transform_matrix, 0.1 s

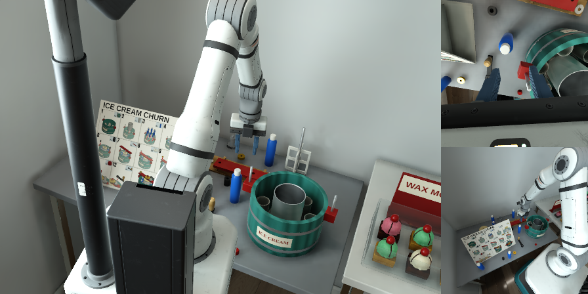R 502 -98 981, -1 -1 -100, 7 -100 1, 44. Base. Camera -675 -181 1852, 80 11 -59, 18 -98 6
matrix: 0.998 0.069 -0.010 0.502 0.069 -0.998 -0.006 -0.098 -0.011 0.005 -1.000 0.981; gripper: 0.044
base: 0.000 0.000 0.000

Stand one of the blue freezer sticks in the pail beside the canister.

matrix: 0.996 0.087 -0.004 0.512 0.087 -0.996 0.000 -0.080 -0.004 -0.001 -1.000 0.946
